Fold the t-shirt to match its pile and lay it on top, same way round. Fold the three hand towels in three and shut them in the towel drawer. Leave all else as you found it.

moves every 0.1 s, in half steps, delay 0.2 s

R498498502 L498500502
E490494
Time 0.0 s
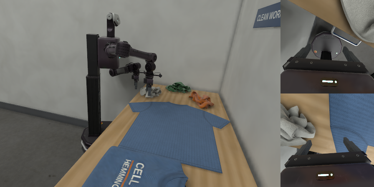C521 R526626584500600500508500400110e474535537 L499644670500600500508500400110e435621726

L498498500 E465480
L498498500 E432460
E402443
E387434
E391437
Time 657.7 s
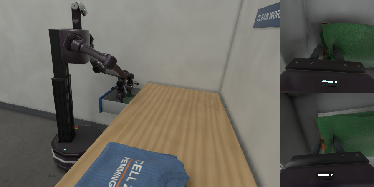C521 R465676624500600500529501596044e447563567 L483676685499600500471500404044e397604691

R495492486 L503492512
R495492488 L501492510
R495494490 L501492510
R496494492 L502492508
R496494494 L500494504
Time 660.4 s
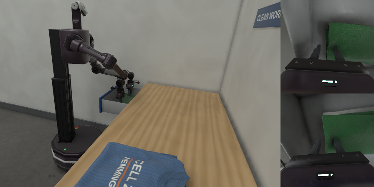C521 R464674620500600499529501596044e447561562 L485674689499600500471500404044e395605686

Le515494481
Le517494483
Le517492483
R498488500 L498488498
R498476500 L500476498
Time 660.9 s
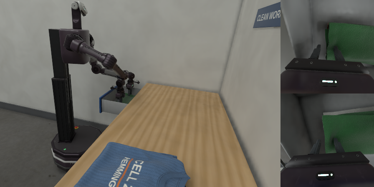C521 R464674620500600500529501596044e447561562 L484674689499600500471500404044e397604682

R498462500 L498464500500500498500
R498454500 L498454500
R498450504 L498450498
R496450504 L496450496
R496452506500500500500 L494450496
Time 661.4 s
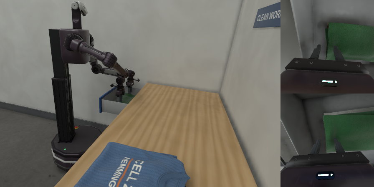C521 R464666620500600500529500596044e448557560 L485667688500600500471500404044e396605683

R495452510 L492450496
R495452510 L488454493
R493456510 L488458493
R496464508 L490464493
R496474506 L492472496
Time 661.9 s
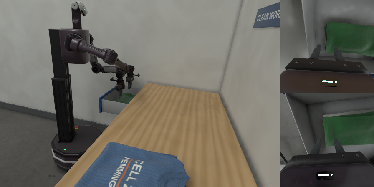C521 R463653622500600500529500596044e450551558 L483653687500600500471500404044e395605689

R498486504 L494484496
R498494502
hold
hold
hold
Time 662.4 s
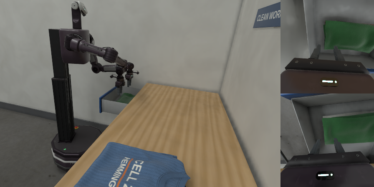C521 R463647624500600500529500596044e450549558 L482647686500600500471500404044e395605692

R498500500
hold
hold
L500498500
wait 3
B497499497
B487494486
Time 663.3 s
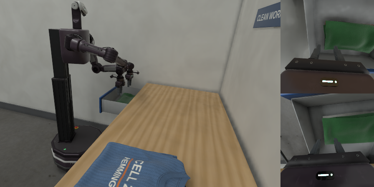C521 R463647624500600500529500596044e450549558 L482647686500600500471500404044e395605692

B473488469
B462484456
B457482452
B460483456
B472488468
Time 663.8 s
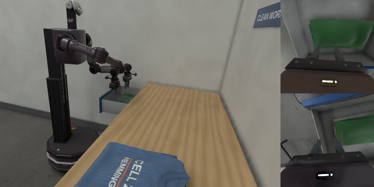C521 R449647607500600500539501592044e434549545 L474647667500600500461500408044e390605684

B488495485
hold
hold
hold
hold
